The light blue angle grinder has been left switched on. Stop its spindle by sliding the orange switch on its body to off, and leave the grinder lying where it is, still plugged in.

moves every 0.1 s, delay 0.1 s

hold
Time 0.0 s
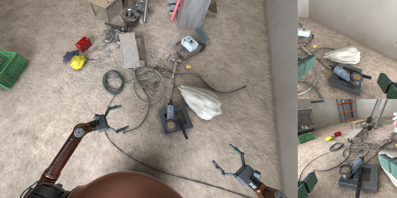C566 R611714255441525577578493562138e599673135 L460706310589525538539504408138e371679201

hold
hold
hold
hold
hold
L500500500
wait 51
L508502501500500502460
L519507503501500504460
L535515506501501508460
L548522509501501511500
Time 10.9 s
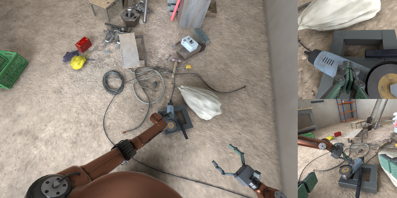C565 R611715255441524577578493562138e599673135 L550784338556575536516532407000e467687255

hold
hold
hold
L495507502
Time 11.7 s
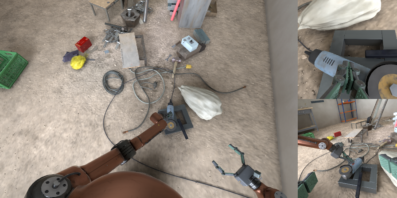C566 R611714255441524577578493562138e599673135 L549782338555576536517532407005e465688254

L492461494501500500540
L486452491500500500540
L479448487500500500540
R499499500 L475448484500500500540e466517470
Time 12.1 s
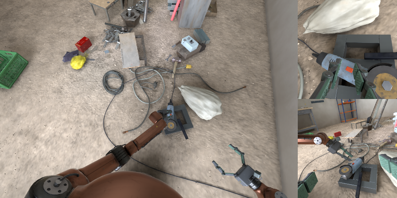C566 R611714255441524577578493562138e599672134 L547769336555576536516532407036e458693247

L471451481500500500540e466515471
L469454480500500500540e468512474
R500500500 L474463482500500500540
L480474487500500500540
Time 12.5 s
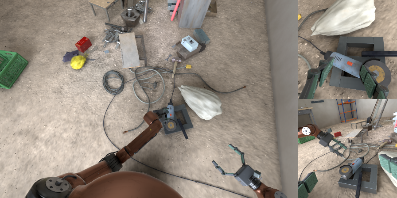C566 R611714255441524577578493562138e599673134 L537753330554576536517533407072e447698237

L489486492500501500540
L495493497500501500540
L498498499500500500540
L500499500500500500535
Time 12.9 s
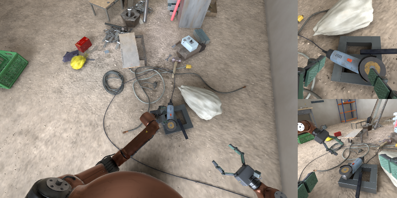C566 R611714255441524577578493562138e599673135 L533748327555576536516533407112e443700233

L500500500
hold
hold
hold
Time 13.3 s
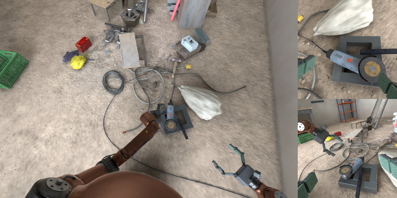C566 R611714255441524577578493562138e599673135 L533748327555576536516533407138e443700233

hold
hold
hold
hold
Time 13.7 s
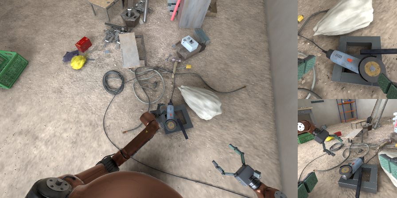C566 R611714255441524577578493562138e599673135 L533748327555576536516533407138e443700233

hold
hold
hold
hold
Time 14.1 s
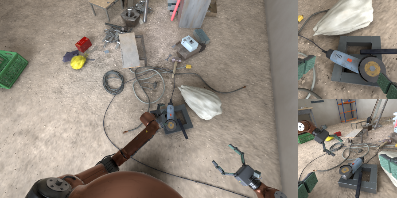C566 R611714255441524577578493562138e599673135 L533748327555576536516533407138e443700233

hold
hold
hold
hold
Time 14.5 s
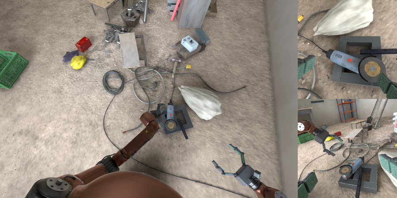C566 R611714255441524577578493562138e599673135 L533748327555576536516533407138e443700233

hold
hold
hold
hold
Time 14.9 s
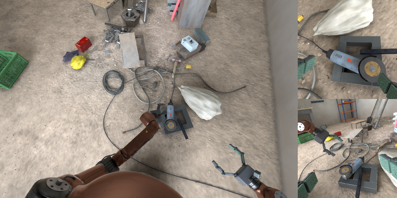C566 R611714255441524577578493562138e599673135 L533748327555576536516533407138e443700233

hold
hold
hold
hold
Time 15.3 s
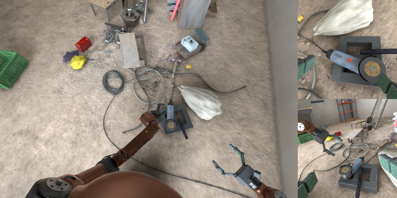C566 R611714255441524577578493562138e599673135 L533748327555576536516533407138e443700233

hold
hold
hold
hold
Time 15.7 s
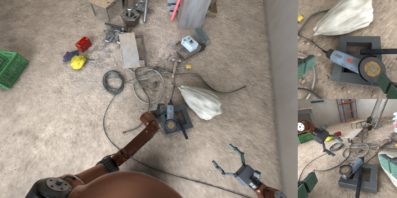C566 R611714255441524577578493562138e599673135 L533748327555576536516533407138e443700233

hold
hold
hold
hold
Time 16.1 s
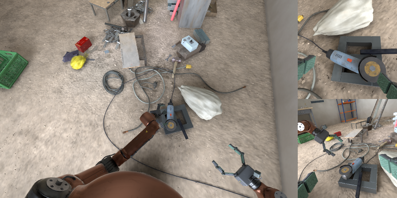C566 R611714255441524577578493562138e599673135 L533748327555576536516533407138e443700233

hold
hold
hold
hold
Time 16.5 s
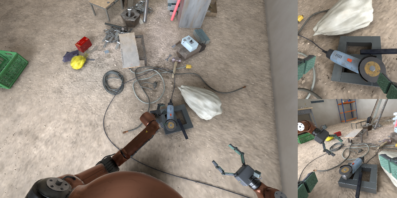C566 R611714255441524577578493562138e599673135 L533748327555576536516533407138e443700233

hold
hold
hold
hold
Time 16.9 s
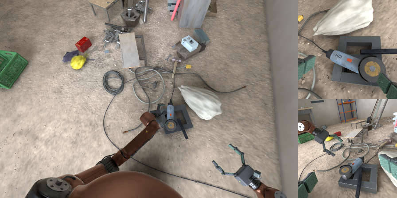C566 R611714255441524577578493562138e599673135 L533748327555576536516533407138e443700233

hold
hold
hold
hold
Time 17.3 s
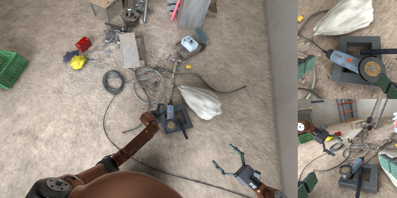C566 R611714255441524577578493562138e599673135 L533748327555576536516533407138e443700233

hold
hold
hold
hold
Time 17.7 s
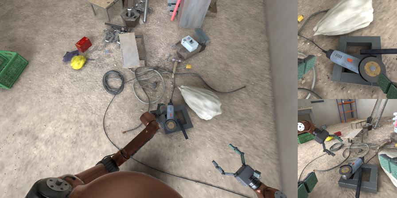C566 R611714255441524577578493562138e599673135 L533748327555576536516533407138e443700233

hold
hold
hold
hold
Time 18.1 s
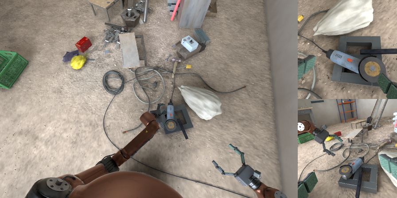C566 R611714255441524577578493562138e599673135 L533748327555576536516533407138e443700233

hold
hold
hold
hold
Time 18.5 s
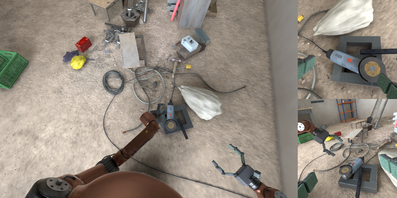C566 R611714255441524577578493562138e599673135 L533748327555576536516533407138e443700233

hold
hold
hold
hold
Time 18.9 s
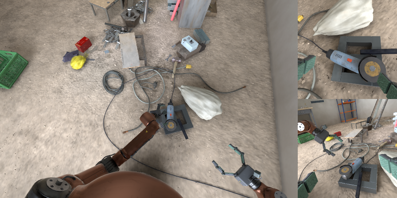C566 R611714255441524577578493562138e599673135 L533748327555576536516533407138e443700233

hold
hold
hold
hold
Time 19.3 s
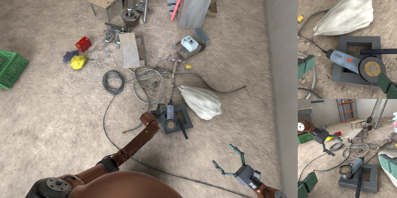C566 R611714255441524577578493562138e599673135 L533748327555576536516533407138e443700233

hold
hold
hold
hold
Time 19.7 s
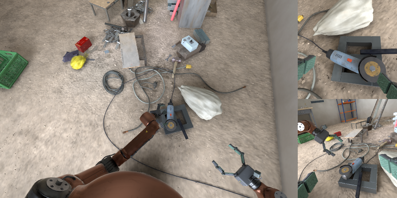C566 R611714255441524577578493562138e599673135 L533748327555576536516533407138e443700233

hold
hold
hold
hold
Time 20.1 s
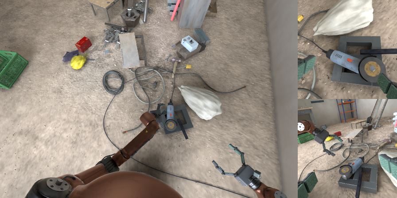C566 R611714255441524577578493562138e599673135 L533748327555576536516533407138e443700233

hold
hold
hold
hold
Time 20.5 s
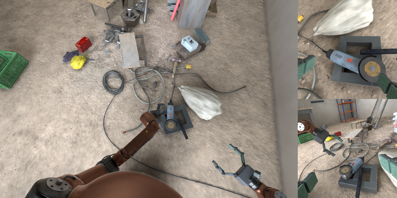C566 R611714255441524577578493562138e599673135 L533748327555576536516533407138e443700233

hold
hold
hold
hold
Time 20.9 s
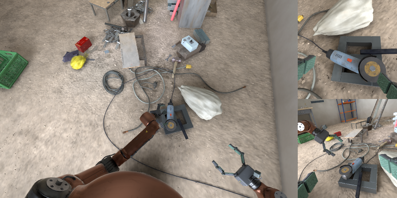C566 R611714255441524577578493562138e599673135 L533748327555576536516533407138e443700233

hold
hold
hold
hold
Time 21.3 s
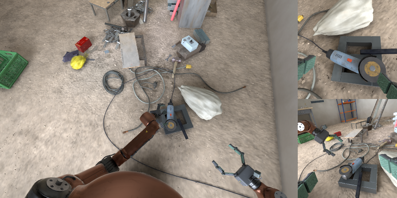C566 R611714255441524577578493562138e599673135 L533748327555576536516533407138e443700233

hold
hold
hold
hold
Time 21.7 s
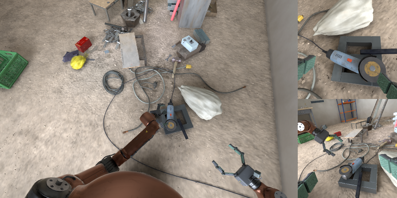C566 R611714255441524577578493562138e599673135 L533748327555576536516533407138e443700233

hold
hold
hold
hold
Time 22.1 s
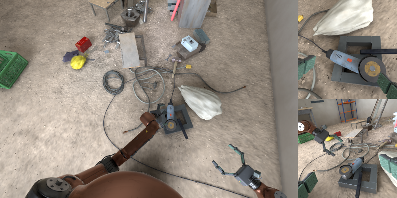C566 R611714255441524577578493562138e599673135 L533748327555576536516533407138e443700233

hold
hold
hold
hold
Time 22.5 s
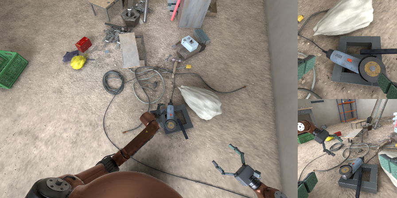C566 R611714255441524577578493562138e599673135 L533748327555576536516533407138e443700233

hold
hold
hold
hold
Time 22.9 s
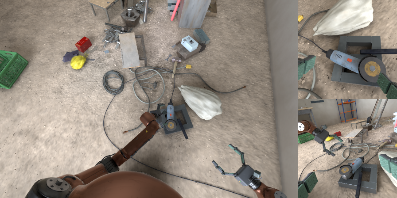C566 R611714255441524577578493562138e599673135 L533748327555576536516533407138e443700233

hold
hold
hold
hold
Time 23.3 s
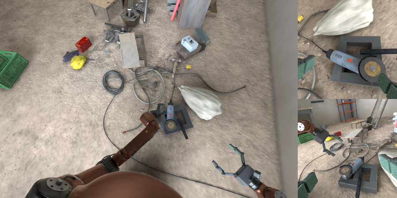C566 R611714255441524577578493562138e599673135 L533748327555576536516533407138e443700233

hold
hold
hold
hold
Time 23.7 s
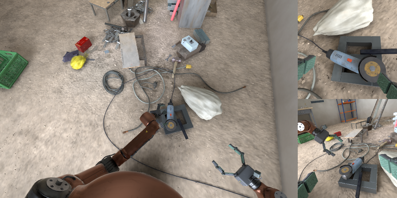C566 R611714255441524577578493562138e599673135 L533748327555576536516533407138e443700233

hold
hold
hold
hold
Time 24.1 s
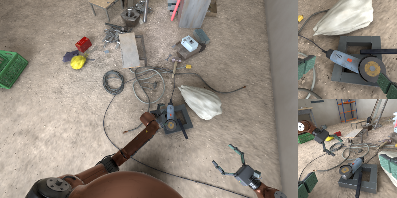C566 R611714255441524577578493562138e599673135 L533748327555576536516533407138e443700233

hold
hold
hold
hold
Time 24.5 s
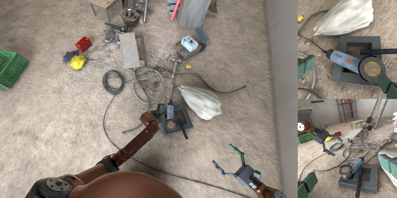C566 R611714255441524577578493562138e599673135 L533748327555576536516533407138e443700233

hold
hold
hold
hold
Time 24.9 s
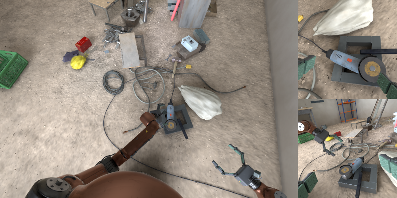C566 R611714255441524577578493562138e599673135 L533748327555576536516533407138e443700233

hold
hold
hold
hold
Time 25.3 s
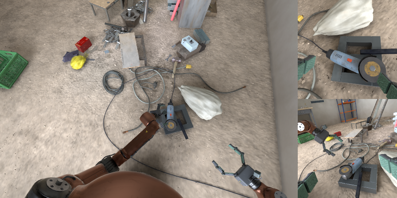C566 R611714255441524577578493562138e599673135 L533748327555576536516533407138e443700233

hold
hold
hold
hold
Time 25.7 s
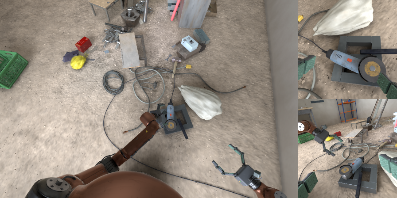C566 R611714255441524577578493562138e599673135 L533748327555576536516533407138e443700233

done
